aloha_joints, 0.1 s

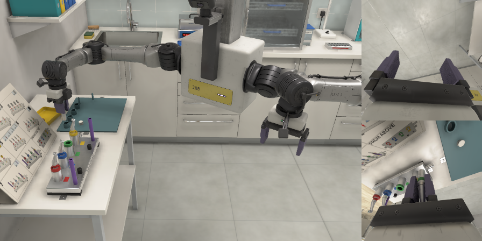R joints 75 76 -69 101 88 -98 99, 468 -486 165, 0 0 -100, -96 -27 0, 16. L joints 142 73 -122 116 110 -100 41, 399 398 303, 0 0 -100, 0 -100 0, 94. Torso joints 324. Base. Camera 1210 562 851, -72 -45 -53, -54 84 2
[2.472, 1.268, -2.137, 2.023, 1.924, -1.737, 0.711, 1.00, 1.317, 1.320, -1.197, 1.756, 1.532, -1.704, 1.724, 0.17, 0.324, 0.000, 0.000, 0.000]

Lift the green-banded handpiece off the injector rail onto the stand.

[2.472, 1.267, -2.138, 2.023, 1.924, -1.737, 0.711, 1.00, 1.268, 1.433, -1.197, 1.766, 1.548, -1.651, 1.724, 0.00, 0.324, 0.000, 0.000, 0.000]
